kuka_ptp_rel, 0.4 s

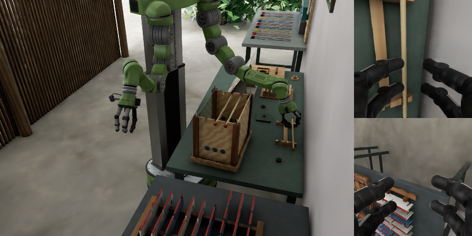R joints 62 -8 67 75 138 122 -42, 331 -666 353, 27 -51 -82, -39 72 -57, 46, tips 18 -31 147, 18 31 147, -18 31 147, -18 -31 147. L joints -3 24 22 45 143 83 9, 691 214 90, 36 19 -91, 81 42 41, 23, tips 18 20 147, 18 -19 147, -18 -19 147, -18 19 147. Torso joints 731. Base. Camera 1261 -1273 1085, -60 59 -54, 72 69 -4

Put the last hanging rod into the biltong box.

R: PTP_REL {A1 -0.04, A2 -0.04, A3 0.04, A4 0.03, A5 -0.06, A6 0.04, A7 0.00}
R: GRIP(46.1)
L: PTP_REL {A1 0.63, A2 -0.05, A3 -0.54, A4 -0.11, A5 0.71, A6 -1.45, A7 0.06}
L: GRIP(22.7)
